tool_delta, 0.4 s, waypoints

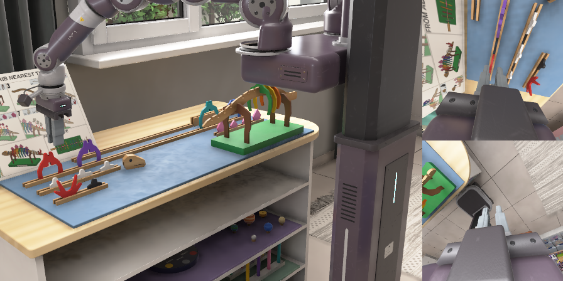R 495 271 1725, 0 100 0, 95 0 31, 16. L -424 426 1320, -6 100 7, 73 9 -68, 16. Base. Camera 1280, -1 31 95, 100 2 0

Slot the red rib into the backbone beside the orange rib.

R500500500501500499500 L494499510501499500500 B500500501
